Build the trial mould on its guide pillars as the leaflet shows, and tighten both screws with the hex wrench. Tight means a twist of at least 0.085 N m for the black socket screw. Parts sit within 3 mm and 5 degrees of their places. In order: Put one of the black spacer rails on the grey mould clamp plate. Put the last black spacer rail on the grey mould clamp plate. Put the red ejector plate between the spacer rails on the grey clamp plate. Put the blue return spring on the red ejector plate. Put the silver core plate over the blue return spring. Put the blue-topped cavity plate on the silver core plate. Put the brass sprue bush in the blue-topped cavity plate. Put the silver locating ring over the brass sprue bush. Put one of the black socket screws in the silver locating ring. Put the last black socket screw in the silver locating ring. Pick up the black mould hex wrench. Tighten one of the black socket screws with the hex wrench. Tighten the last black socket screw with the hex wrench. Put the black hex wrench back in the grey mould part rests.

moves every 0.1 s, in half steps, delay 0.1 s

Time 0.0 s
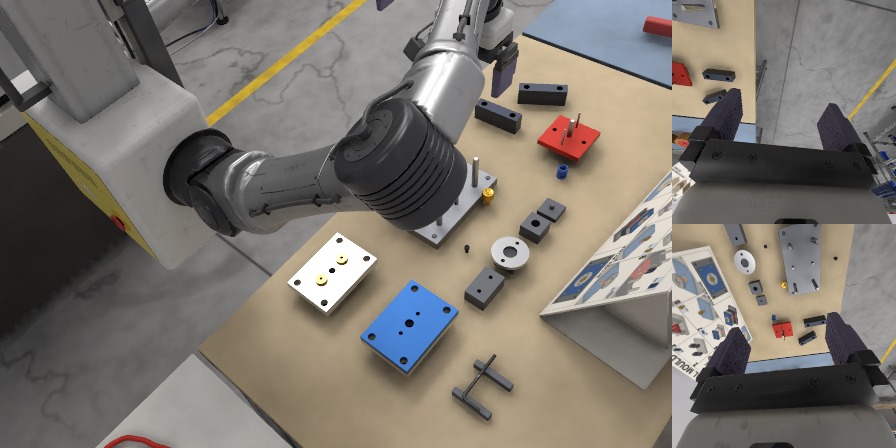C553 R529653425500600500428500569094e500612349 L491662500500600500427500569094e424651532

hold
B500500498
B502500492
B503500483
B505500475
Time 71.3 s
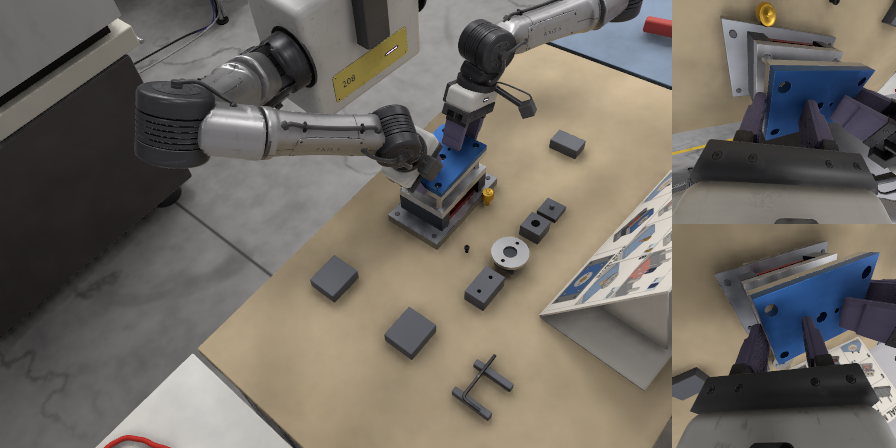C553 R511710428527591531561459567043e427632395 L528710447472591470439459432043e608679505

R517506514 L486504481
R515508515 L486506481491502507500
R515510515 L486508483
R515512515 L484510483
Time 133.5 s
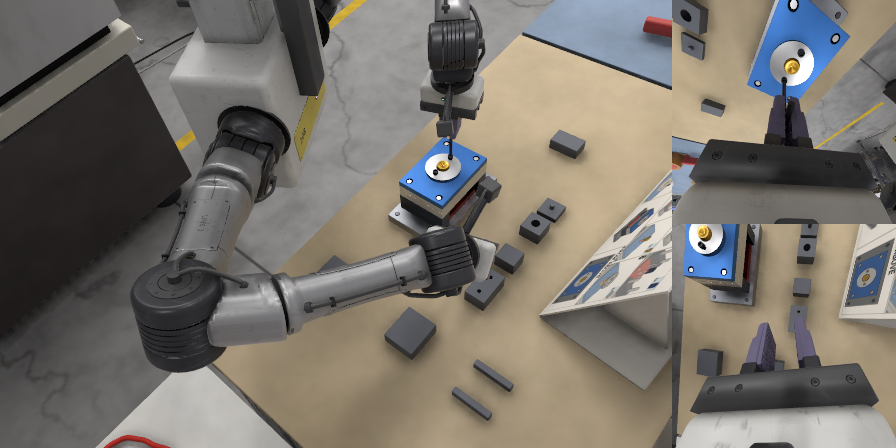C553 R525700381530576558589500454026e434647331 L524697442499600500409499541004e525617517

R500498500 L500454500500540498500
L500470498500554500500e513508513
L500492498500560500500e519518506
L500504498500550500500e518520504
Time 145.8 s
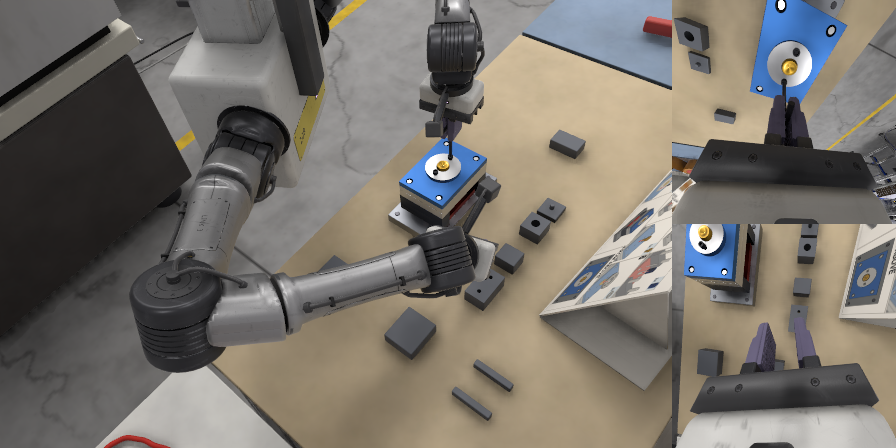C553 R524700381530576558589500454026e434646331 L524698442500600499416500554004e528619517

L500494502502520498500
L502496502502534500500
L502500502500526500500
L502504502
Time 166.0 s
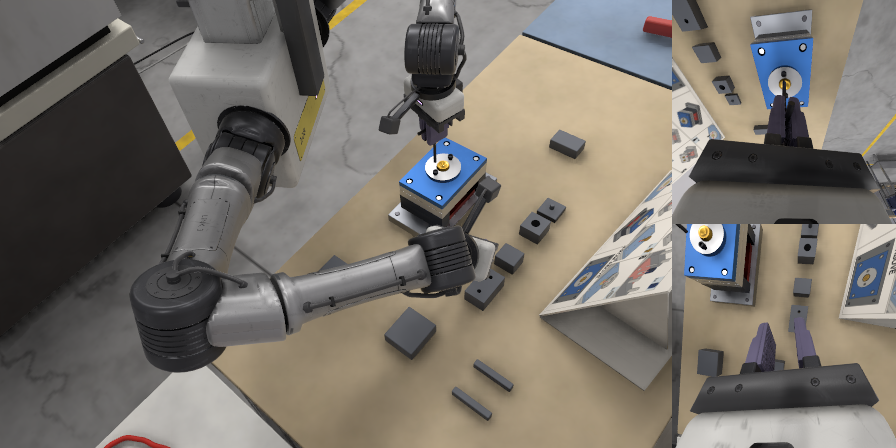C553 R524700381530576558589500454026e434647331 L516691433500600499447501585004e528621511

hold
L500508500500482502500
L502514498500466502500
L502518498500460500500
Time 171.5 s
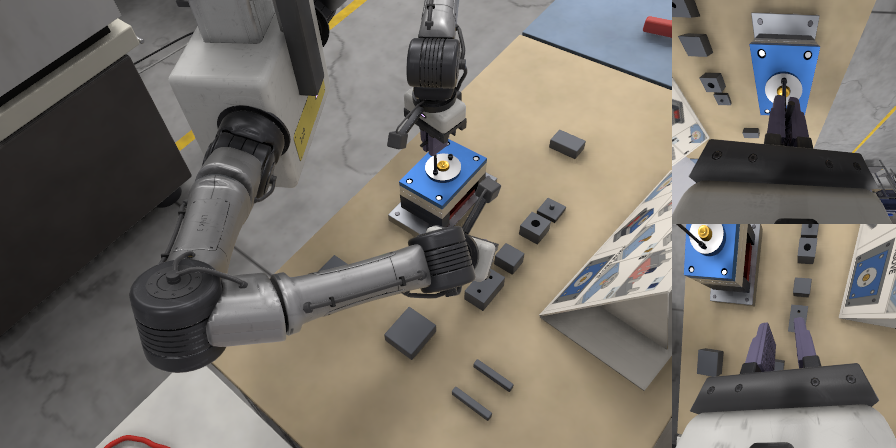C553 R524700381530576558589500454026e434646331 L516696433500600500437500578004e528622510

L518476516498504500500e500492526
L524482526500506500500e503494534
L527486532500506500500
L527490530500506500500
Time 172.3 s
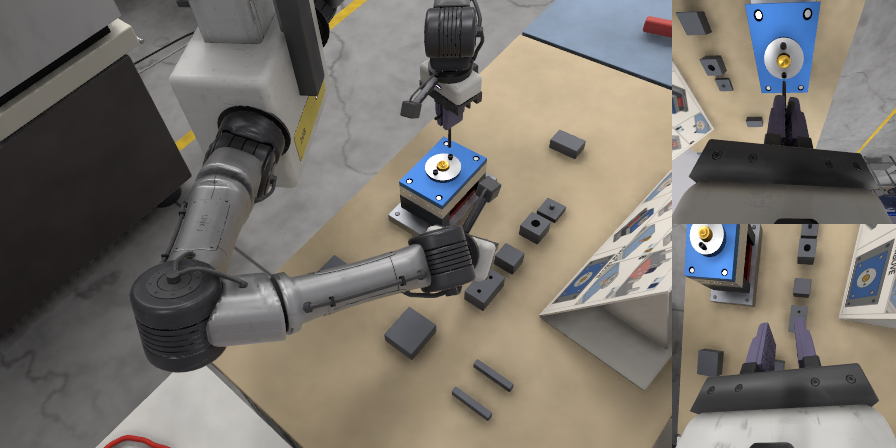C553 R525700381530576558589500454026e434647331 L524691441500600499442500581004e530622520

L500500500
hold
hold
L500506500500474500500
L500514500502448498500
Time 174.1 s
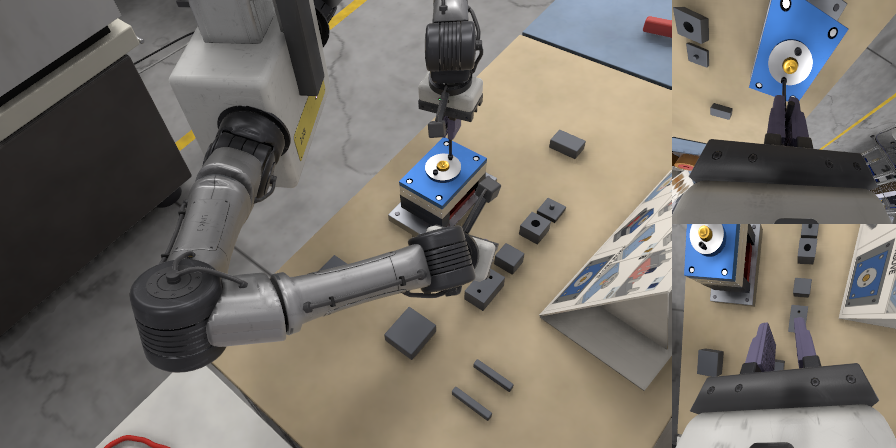C553 R525700381530576558589500454026e434647331 L524697442501600500413501549004e527618516

L500508500
hold
hold
L500504500500522500500
L500504500500548500500
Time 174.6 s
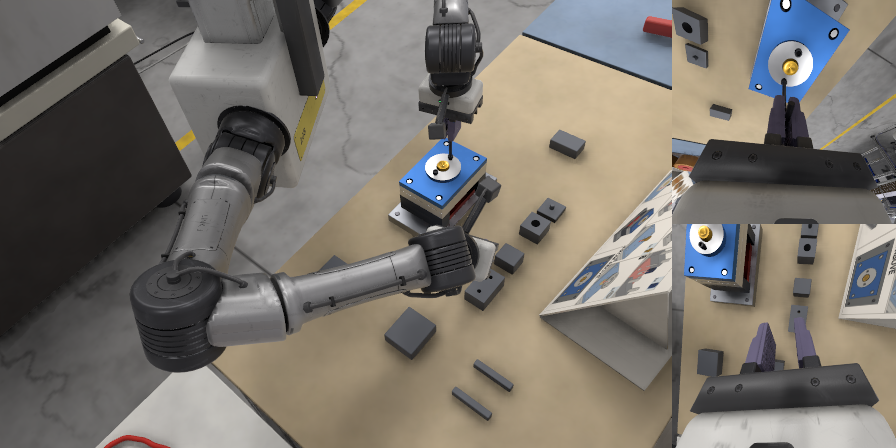C553 R525700381530576558589500454026e434647331 L524698442501600500413501550004e528619516

L500504500500578500500e529530509
L500504500500600502500
L500504500500608502500e535542511
L500504502500610500500
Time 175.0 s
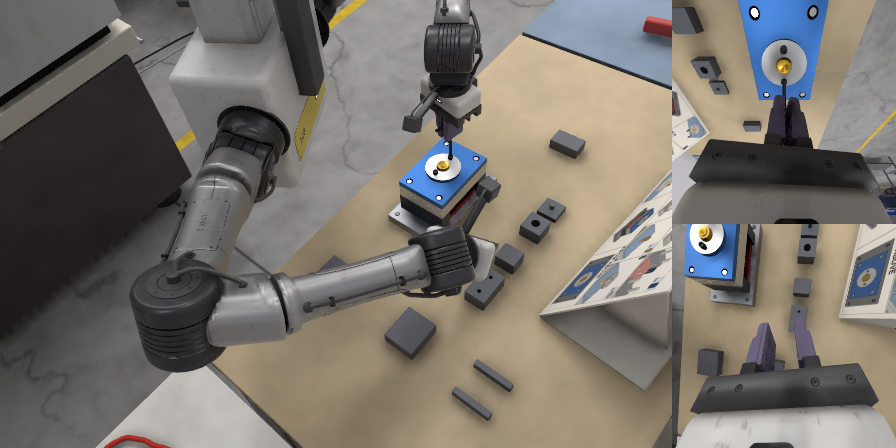C553 R525700381530576558589500454026e434647331 L524698442501600500449500586004e533625518

L498504502500612500500
L500504500500612502500e531544507
L500504500500612502500
L498504500500612502500
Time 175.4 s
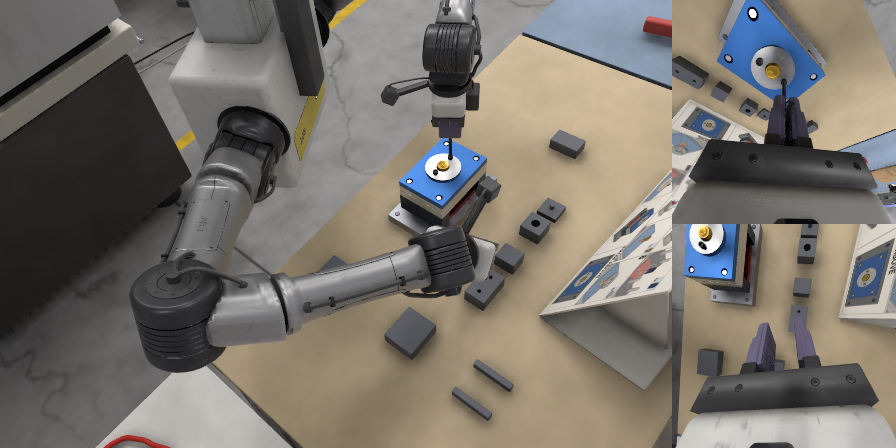C553 R525700381530576558589500454026e434647331 L524698442501600500528500596004e539633520

L498504502500612500500e522542502
L498504502500610502500
L498504502500610502500e518538502
L498504502502612502500
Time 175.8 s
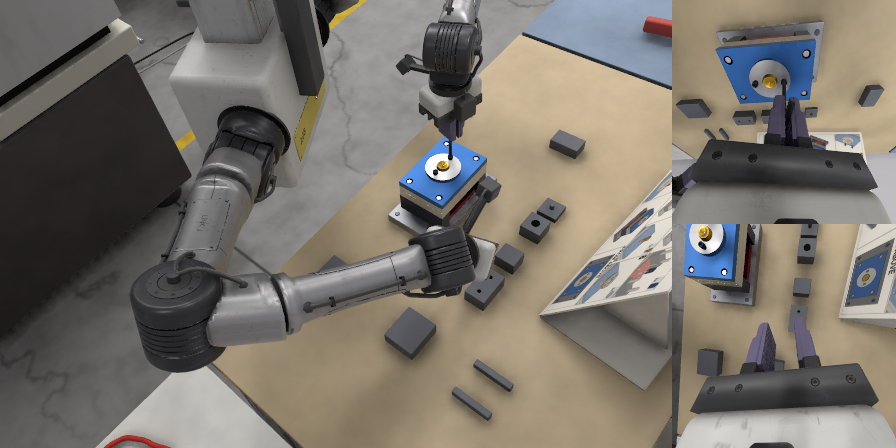C553 R525700381530576558589500454026e434646331 L524698442500600499589500545004e544642521

L498504502502612500500e514534497
L498504502502612500500
L498504502500612502500
L500504502502612502500e512534497
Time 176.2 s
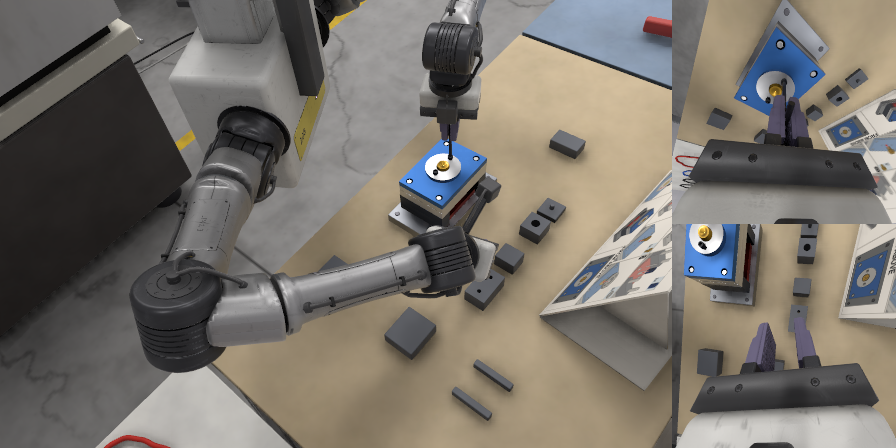C553 R525700381530576558589500454026e434647331 L524698442500600499594499465004e547649520

L500504502502612502500
L500504502502612500500e508528495
L500504502500610500500
L500504502500612500500
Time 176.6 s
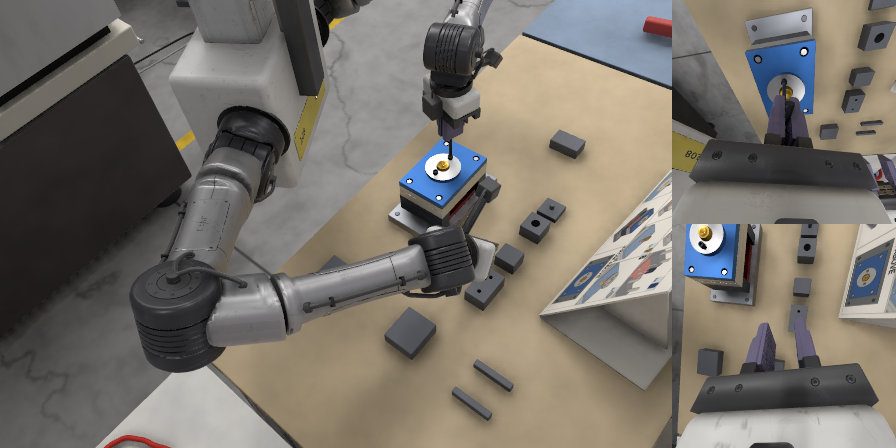C553 R525700381530576558589500454026e434647331 L524698442500600500538500408004e549656519

L500504502500612500500e506524495
L500504502502612500500
L500504502502612500500
L500504502500608500500
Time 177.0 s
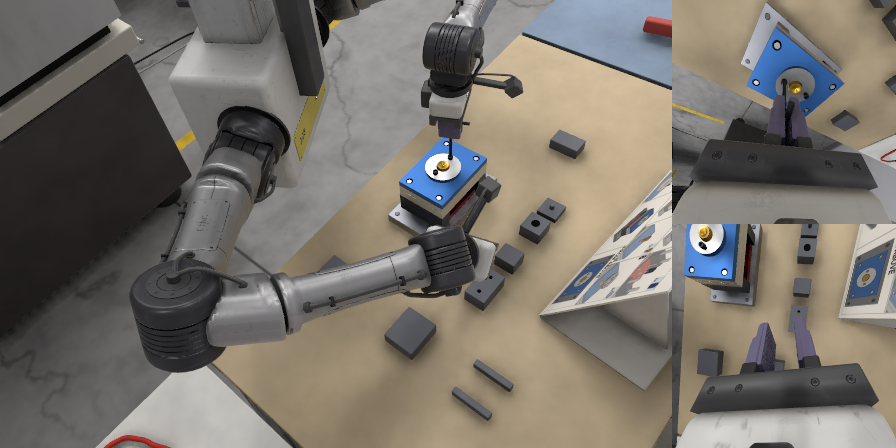C553 R525700381530576558589500454026e434647331 L524698442500600500458500409004e550661518

L500504502500588500500e504518500
L500502502500562500500
L500496502502524500500
L500490502502488500500
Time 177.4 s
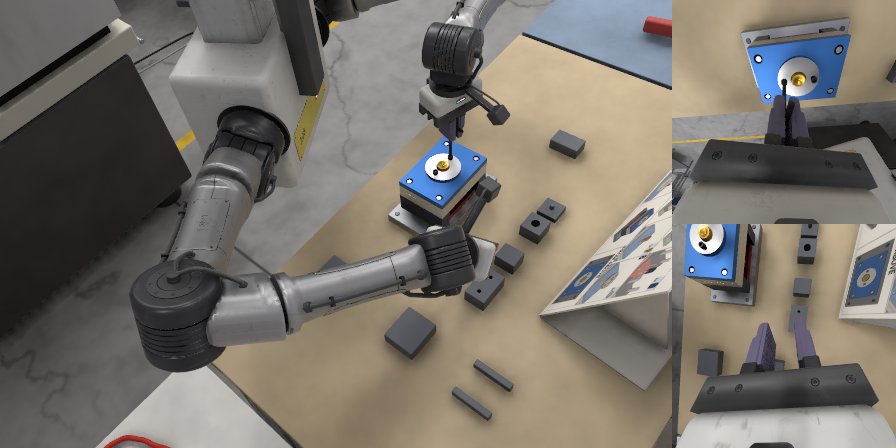C553 R525700381530576558589500454026e434647331 L524698442500600500411500454004e551665518

L500490502502462500500
L500496502500444500500
L500500500500418500500e496480504
L500500500500396500500
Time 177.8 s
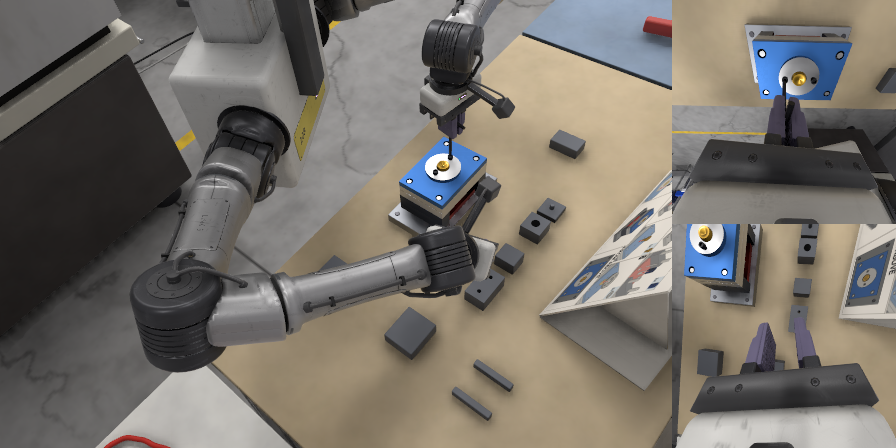C553 R525700381530576558589500454026e434646331 L524697442500600501425501433004e551663518

L500500500500386500500
L500500500500384500500e493468507
L500500498500384500500
L500498500500382500500
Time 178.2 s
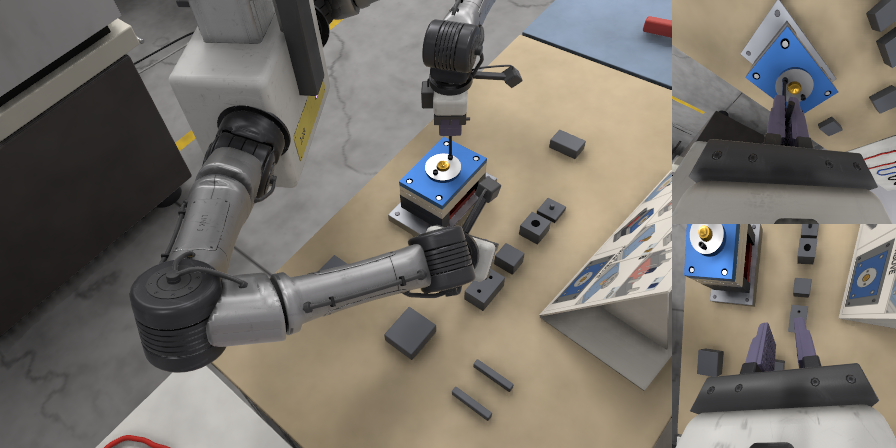C553 R525700381530576558589500454026e434647331 L524697442500600501497501400004e549658519

L500500500500384500500e490468505
L498500500500384500500
L500498500500384500500
L500500500500384500500e488466505
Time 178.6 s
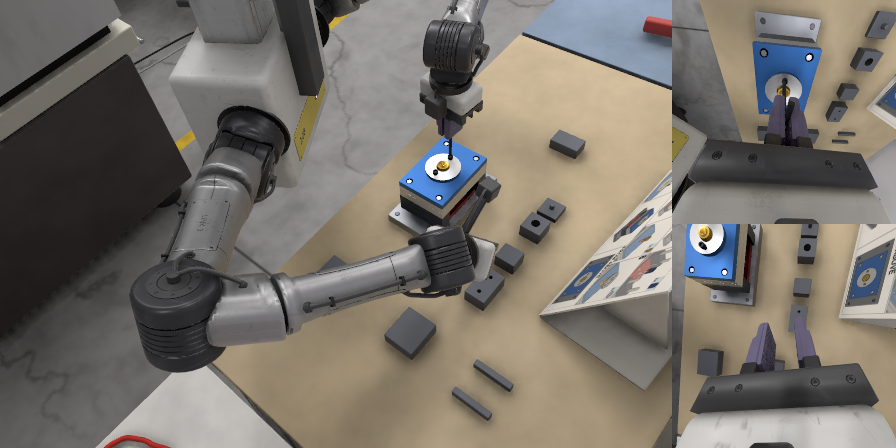C553 R525700381530576558589500454026e434647331 L524697442500600500575500434004e547651520

L500500500500382500500
L500500498500382500500
L500500498500384500500e482462502
L500500500500384500500
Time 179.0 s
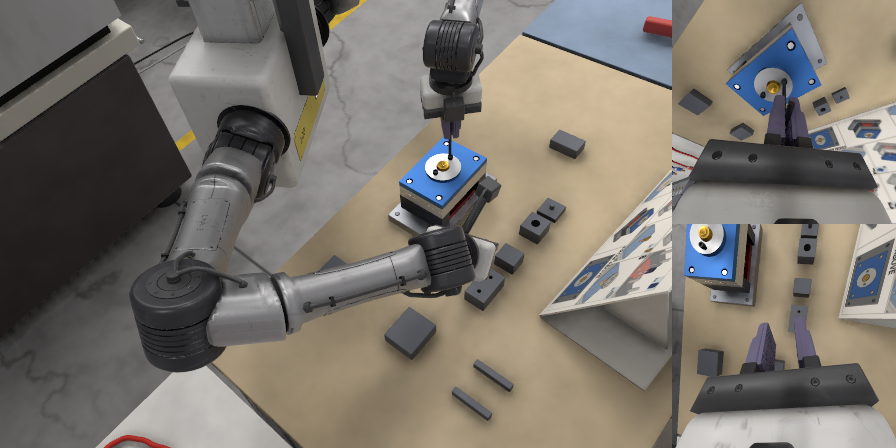C553 R525700381530576558589500454026e434647331 L524697442500600500597500525004e544641520

L500498500500384500500e478458502
L500498500500382500500
L500498500500382500500e474456498
L500500500500384500500
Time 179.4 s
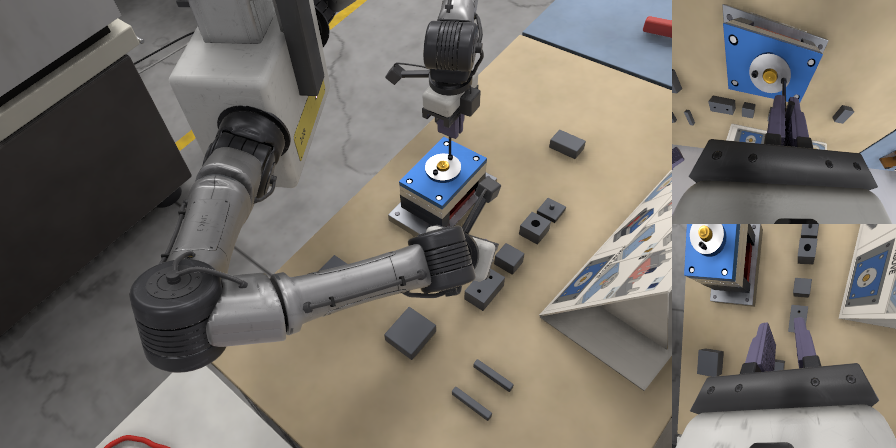C553 R525700381530576558589500454026e434647331 L524697442500600500543500590004e538632520

L500500500500384500500
L500500500500384500500e465454491
L500500500500384500500
L500498500500386500500
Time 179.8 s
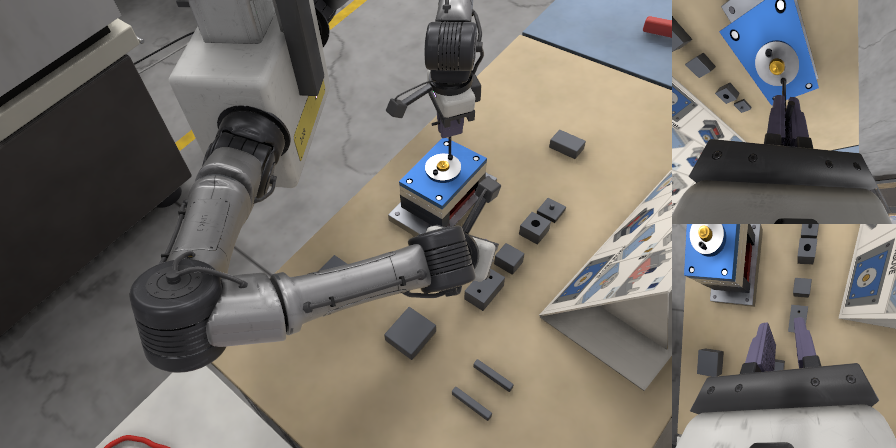C553 R525700381530576558589500454026e434647331 L524697442500600500458500591004e531623518

L500500500500408500500e465464489
L500500500500434498500
L500502502500464498500
L500502500500488500500
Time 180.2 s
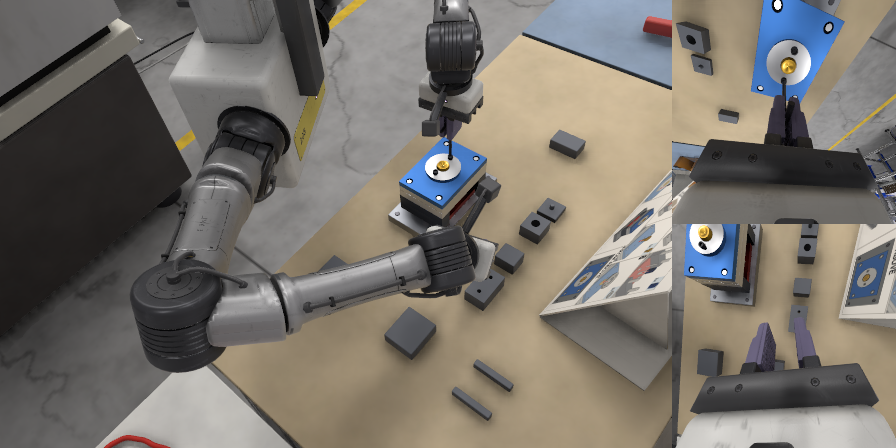C553 R524700381530576558589500454026e434647331 L524697442501600500414501550004e525617516

L500508500
L500510500
L500508500500500500500
hold
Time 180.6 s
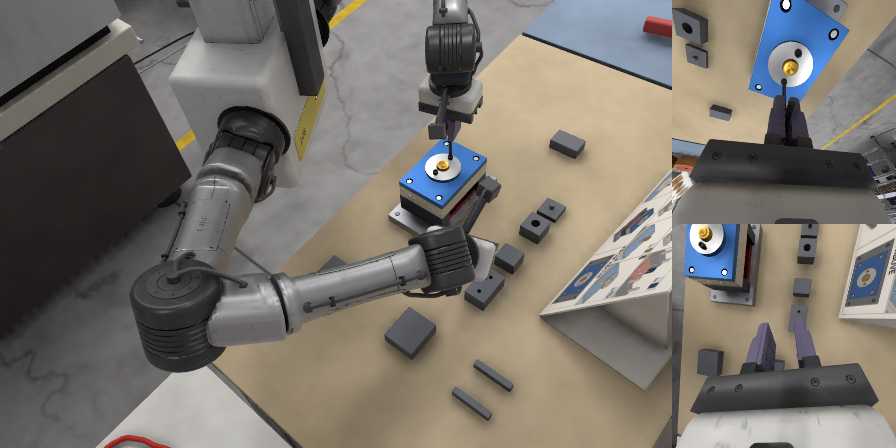C553 R525700381530576558589500454026e434647331 L524698442501600500413501549004e526618516

hold
L500504500500548500500
L500504500500596500500
L500504500500614500500e541544514
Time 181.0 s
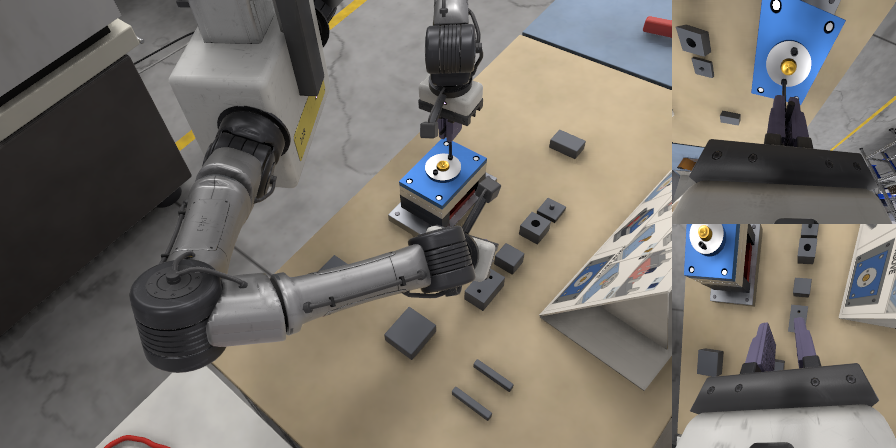C553 R525700381530576558589500454026e434647331 L524698442501600500426501567004e527619516

L500504500500616500500
L500504500500616500500e535544511
L500504500500616502500
L500504502500616502500e533546507
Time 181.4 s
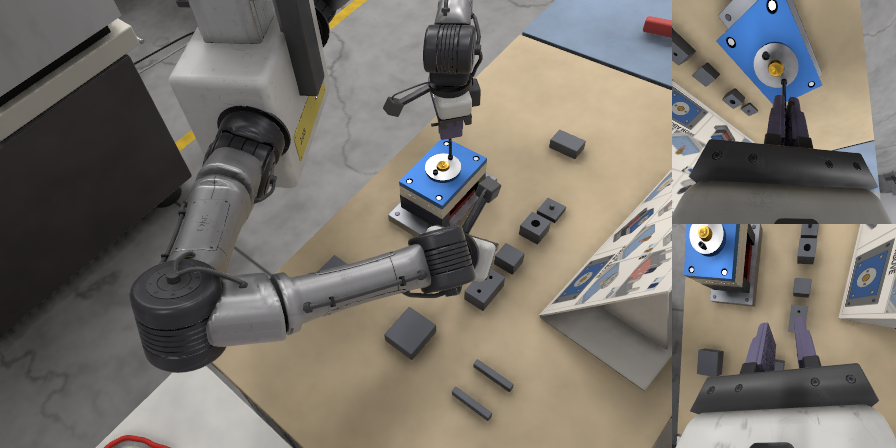C553 R525700381530576558589500454026e434647331 L524698442501600500512500599004e537631519

L500504502500616502500
L498504502500616502500e524544504
L498504500500616500500
L498504502500616500500
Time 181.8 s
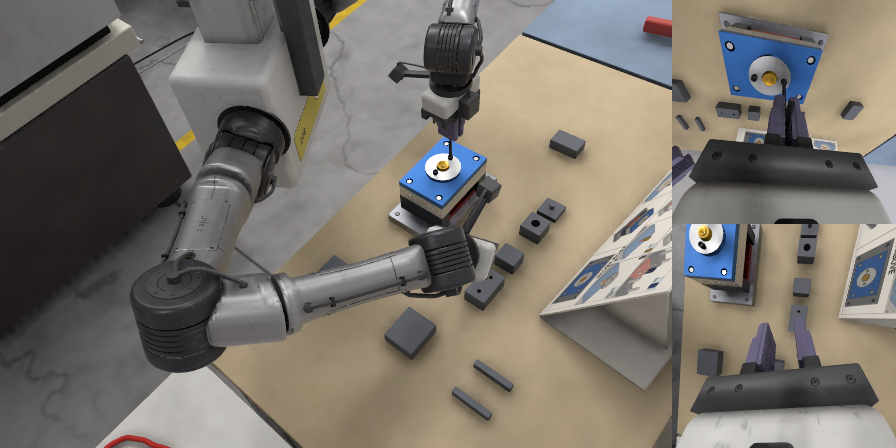C553 R525700381530576558589500454026e434647331 L524698442500600499576500565004e541637520

L498504502500618502500e520540500
L500504502502616502500
L498504502502616502500
L498504502500616500500e514536497
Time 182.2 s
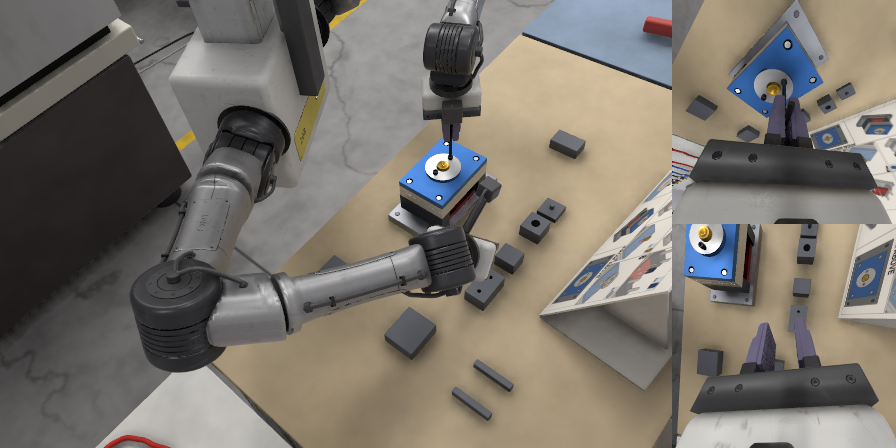C553 R525700381530576558589500454026e434646331 L524698442500600500597500475004e546648520

L498504502500618500500
L500504502502616502500
L500504502502616502500e510532495
L500504502500616500500
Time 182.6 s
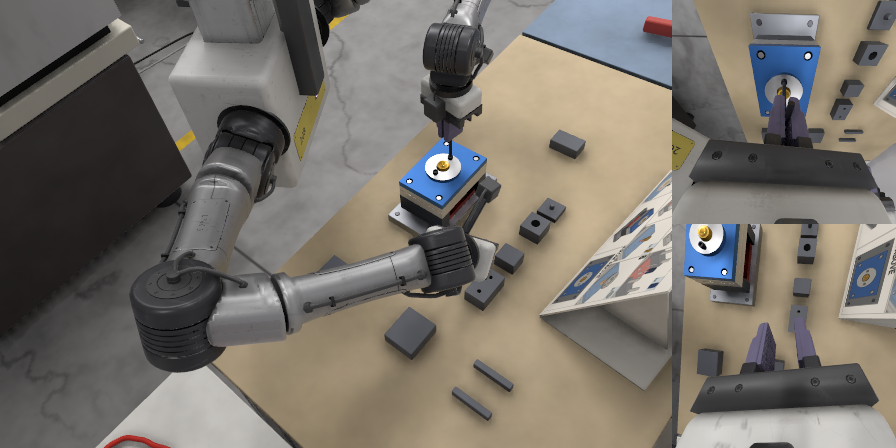C553 R525700381530576558589500454026e434646331 L524698442500600500553500415004e548653520

L500504502500618500500
L500504502502616500500e505526493
L500504502502616500500
L500504502500616500500
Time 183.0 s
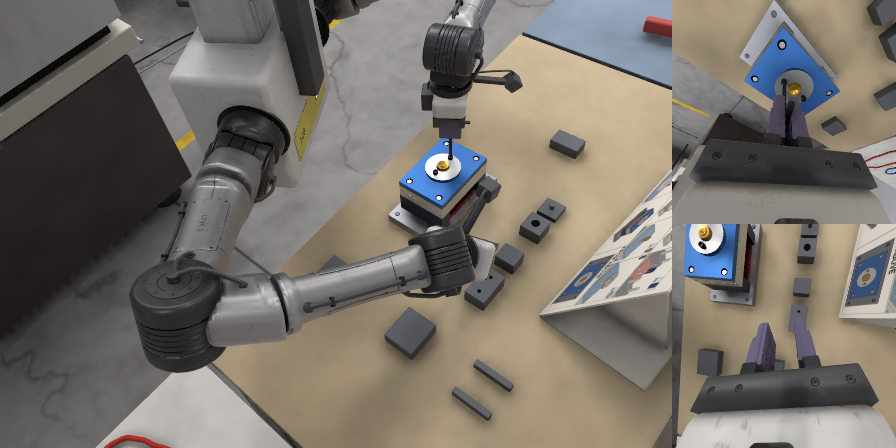C553 R525700381530576558589500454026e434647331 L524698442500600500461500408004e550660518

L500504502500614500500e506528495
L500504502500592500500
L500504502502564500500
L500498502502526500500
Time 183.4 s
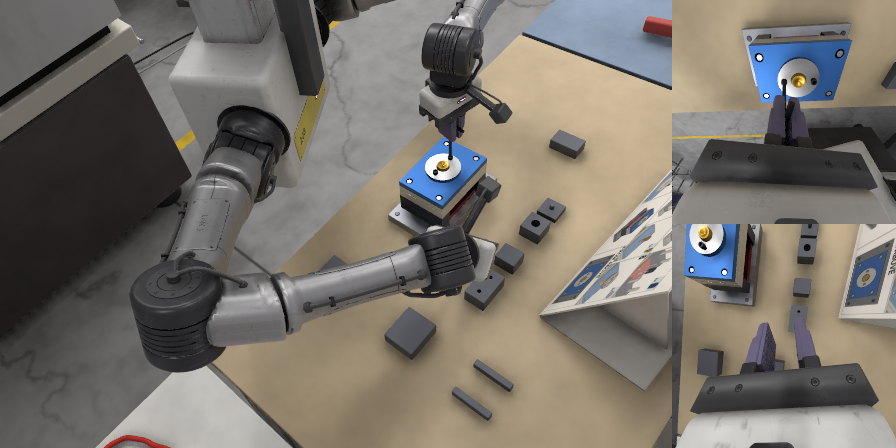C553 R525700381530576558589500454026e434646331 L524698442500600500414500448004e551664518

L500492502500488500500
L500490502500462500500
L500494502500444502500e496480502
L500498500500420502500
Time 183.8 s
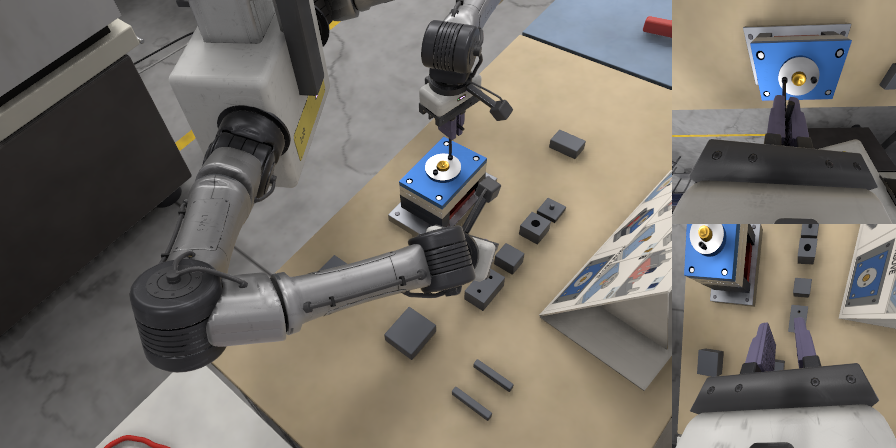C553 R525700381530576558589500454026e434646331 L524697442500600500422501438004e551664518

L500500500500398500500
L500500500502386500500e492470503
L500500500500384500500
L500500500500382500500
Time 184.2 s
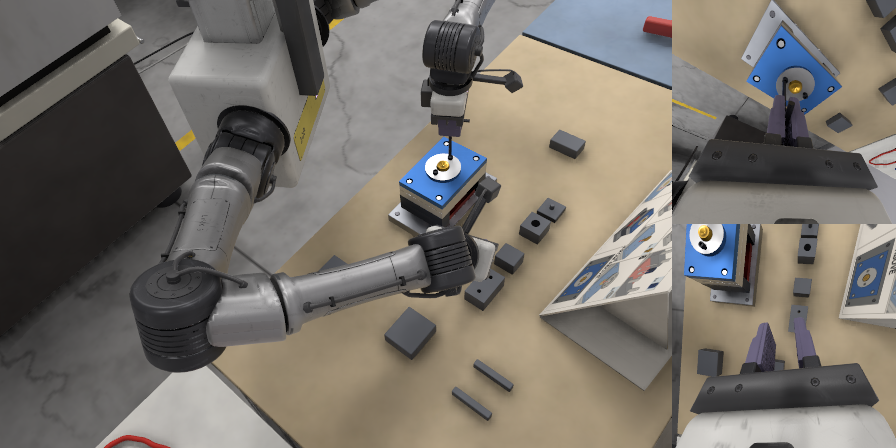C553 R524700381530576558589500454026e434647331 L524697442500600500497500400004e549657519

L500500500500384500500e492472505
L500498500500384500500
L500500500500382500500e488464505
L500500500500384500500
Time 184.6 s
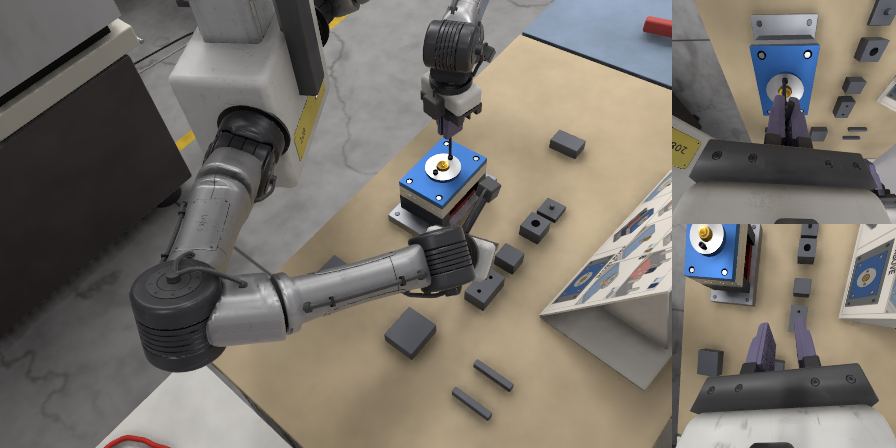C553 R525700381530576558589500454026e434646331 L524697442500600500567500426004e548652520

L500500500500384500500
L500500500500384500500e484464501
L500500498500382502500
L500498500500382500500e482460500
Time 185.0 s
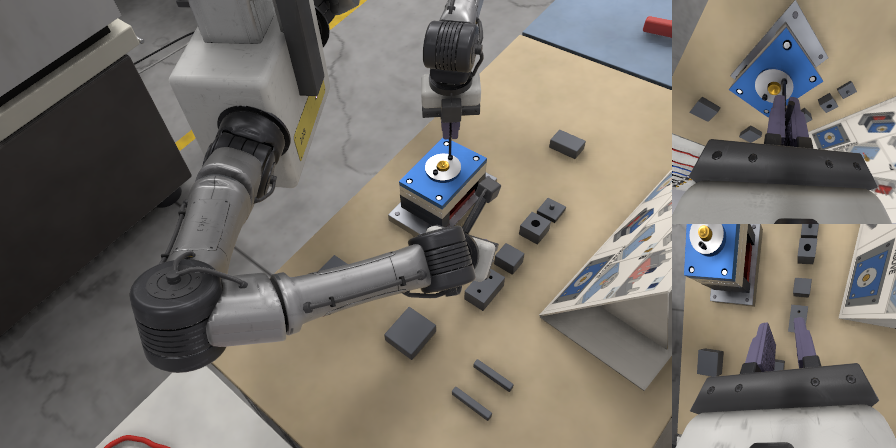C553 R525700381530576558589500454026e434647331 L524697442500600500600500504004e545645521

L500498500500384500500
L500500500500384500500e478458498
L500502500500384500500
L500498500500382500500e472456497
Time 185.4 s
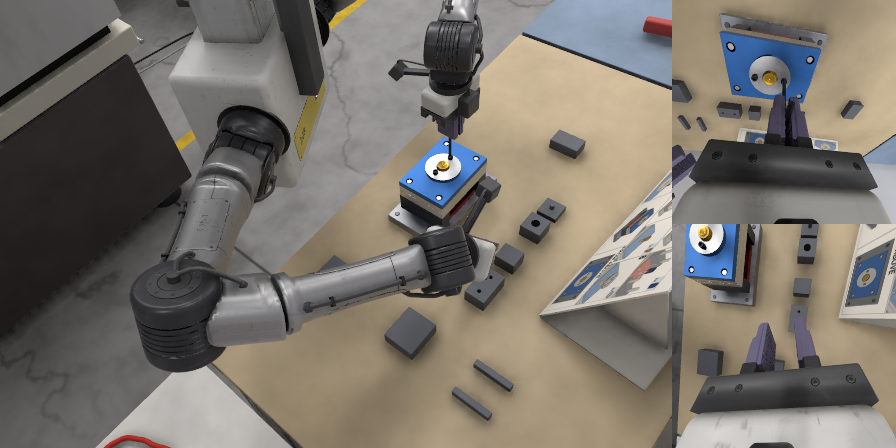C553 R525700381530576558589500454026e434646331 L524697442500600500561500579004e541636520

L500498500500382500500
L500500500500384500500e467454493
L500500500500384500500
L500500500500382500500
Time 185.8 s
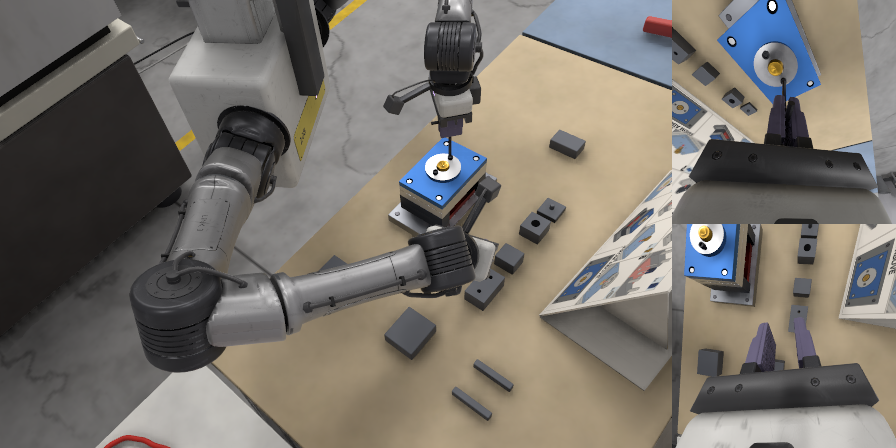C553 R525700381530576558589500454026e434646331 L524697442500600500468500595004e533625518

L502500500500388500500e459456488
L502500500500408500500
L500498500500432500500
L500500500500464500500
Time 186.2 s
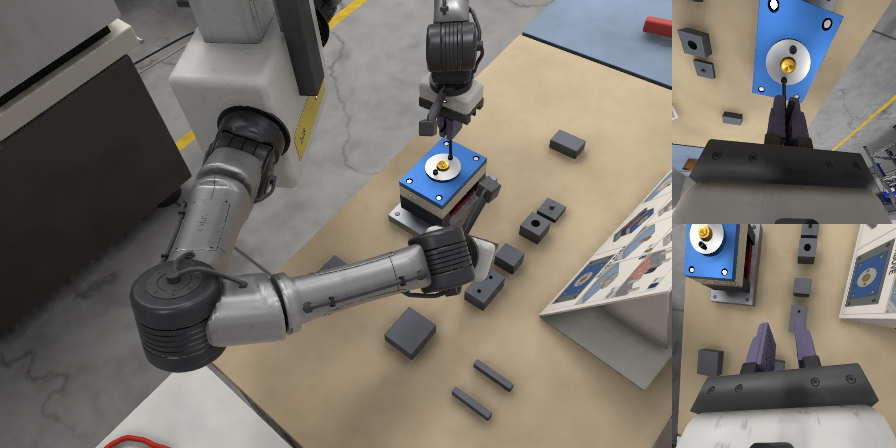C553 R524700381530576558589500454026e434647331 L524697442500600500415500553004e525617516

L500504500
L500508500
L500510500
L500508500
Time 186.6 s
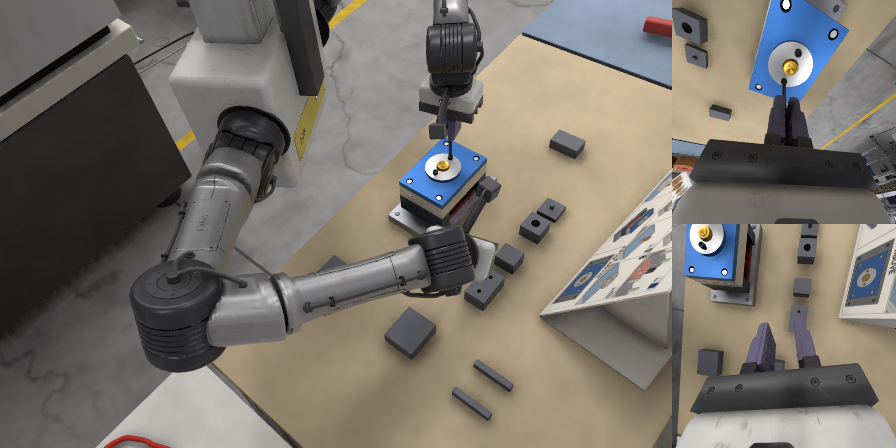C553 R525700381530576558589500454026e434647331 L524698442500600500412500548004e525617515

hold
hold
L500506502500548498500
L500506500500594498500e535534513
L500506500500614500500
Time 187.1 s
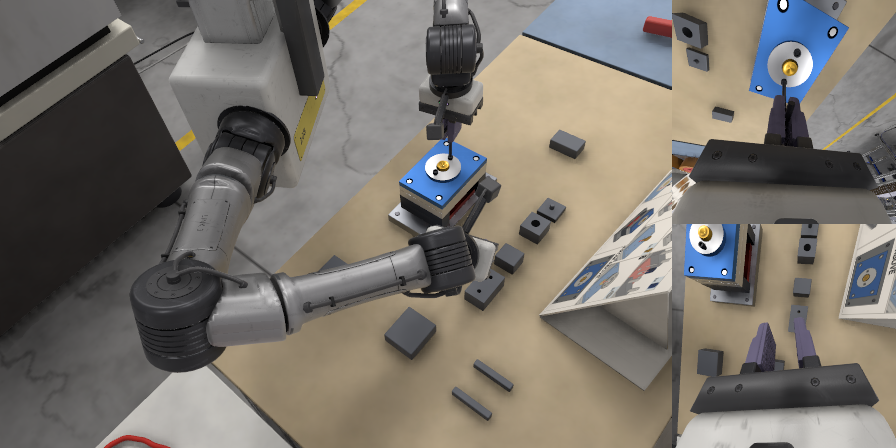C553 R524700381530576558589500454026e434647331 L524698442501600500419501559004e527618516

L500506500500616502500e541546514
L500506502500616502500
L500506500500616500500
L500506500500618500500e533546507
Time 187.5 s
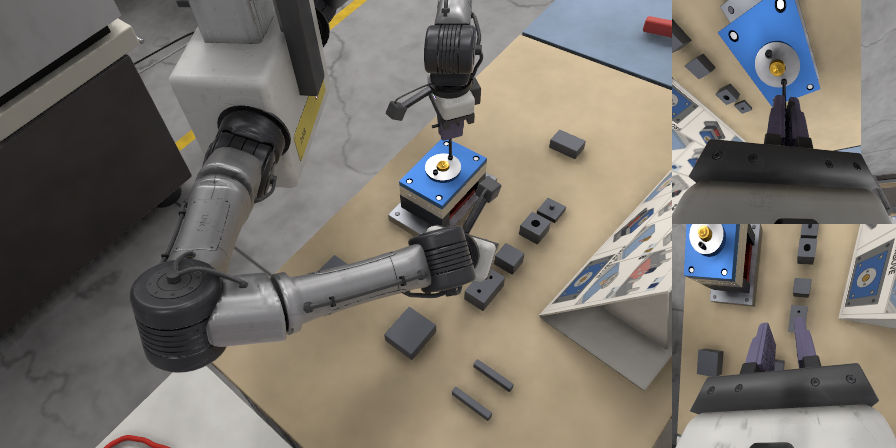C553 R525700381530576558589500454026e434647331 L524698442501600500501500600004e537630519

L500506500500618502500
L500506502500616502500
L498506502500616502500e522542504
L498506502500616500500
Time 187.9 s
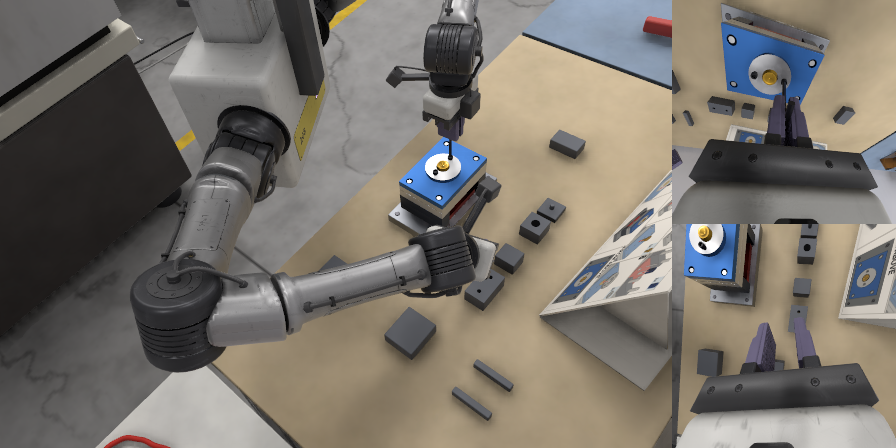C553 R525700381530576558589500454026e434646331 L524698442500600499569500572004e541637520

L498506502500618500500
L498506502500616502500e518540498
L500506502502616502500
L498506502502616500500
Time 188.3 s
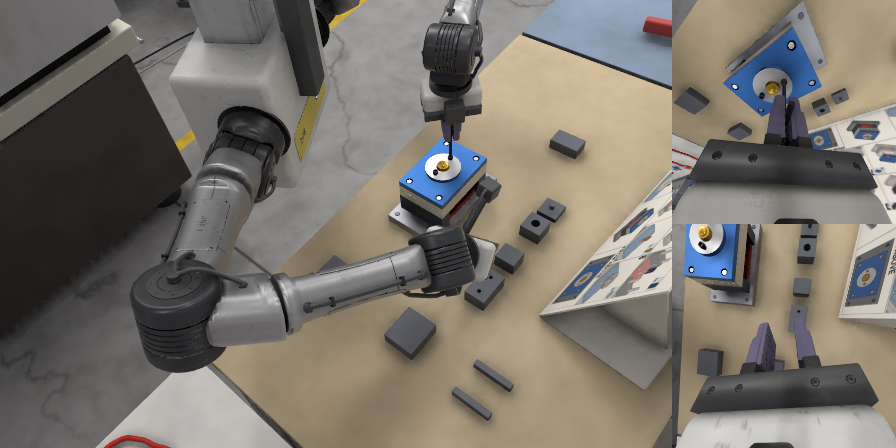C553 R525700381530576558589500454026e434647331 L524699442500600499600500495004e545645521

L498506502500616500500e514536497
L500506502500616500500
L500506502502616502500
L500506502502618500500e510532495
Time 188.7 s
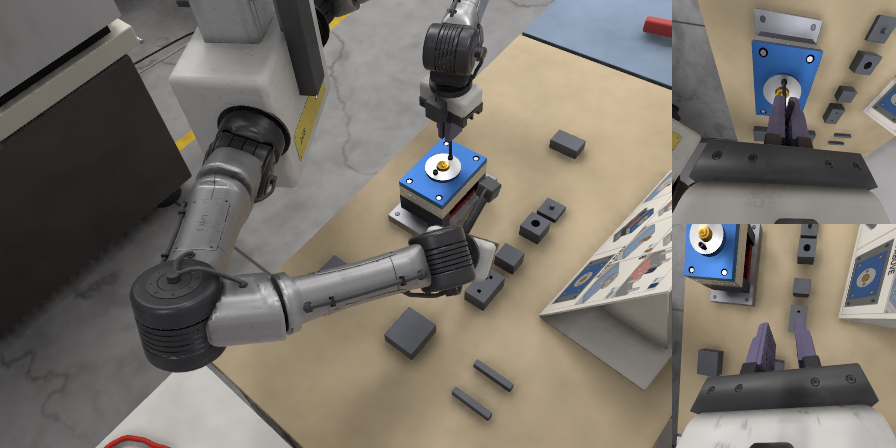C553 R525700381530576558589500454026e434646331 L524699442500600499562499422004e548652520

L500506502500616500500
L500506502500616500500
L500506502502616500500e506526495
L500506502502616500500
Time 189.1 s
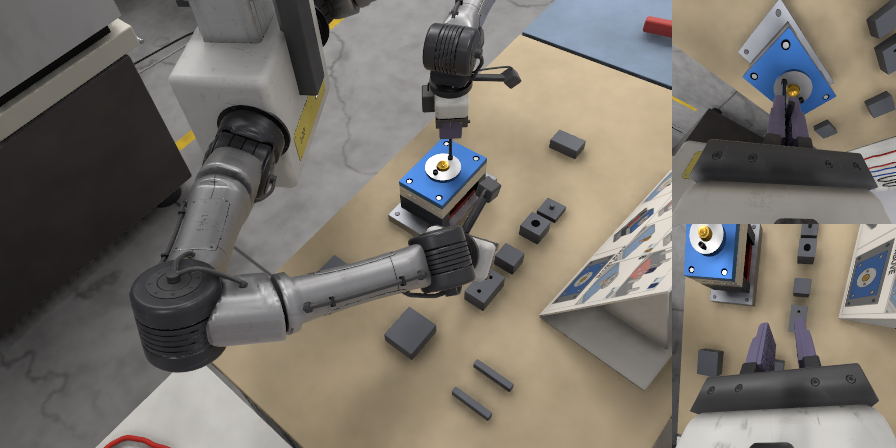C553 R525700381530576558589500454026e434646331 L524699442500600500481500402004e550659519

L500506502500612500500
L500506502500594500500
L500504502500566500500
L500498502502524500500
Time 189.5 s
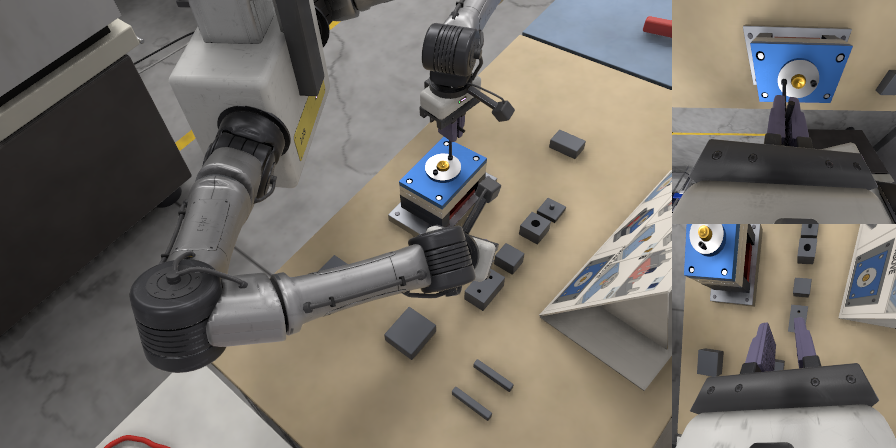C553 R525700381530576558589500454026e434647331 L524699442500600500414500448004e551665518

L500492502502490500500
L500492502502464500500e496480502
L500494502500444500500e496478504
L500498500500418500500
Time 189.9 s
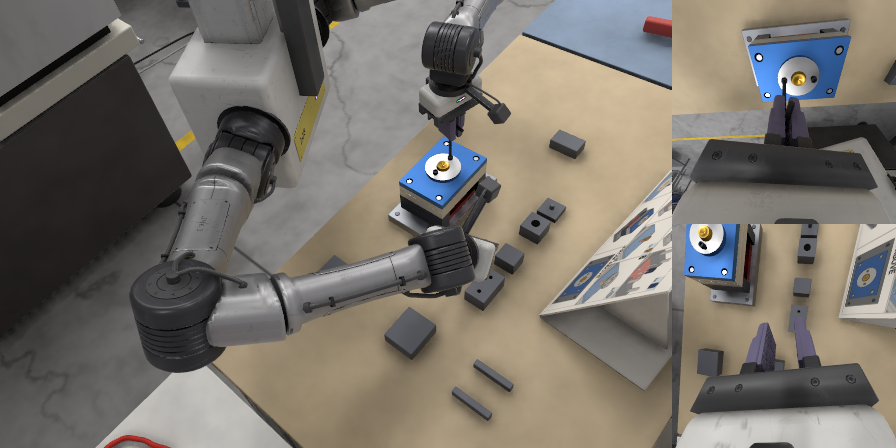C553 R525700381530576558589500454026e434647331 L524698442500600501422501438004e550662518

L500500500500396500500
L500500500500386500500e492470505
L500500500500384500500
L500500500500384500500
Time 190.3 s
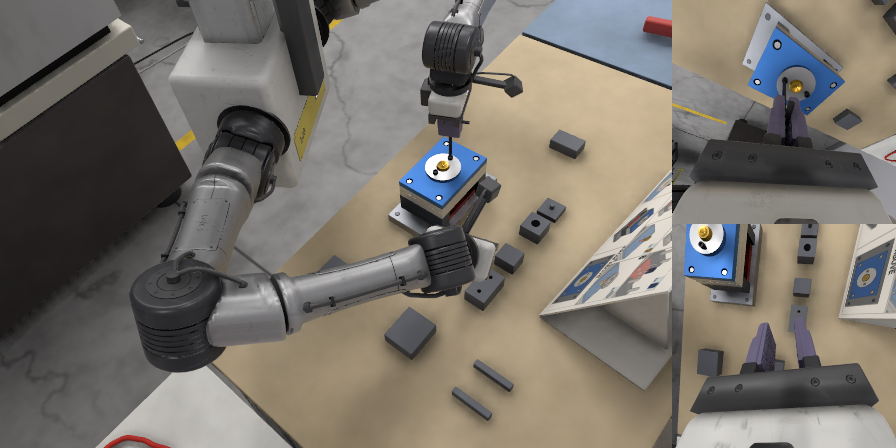C553 R524700381530576558589500454026e434647331 L524697442500600501486501401004e549656519

L500500500500382500500e492472505
L500500500500384500500
L500500500500384500500e488464505
L500500500500384500500
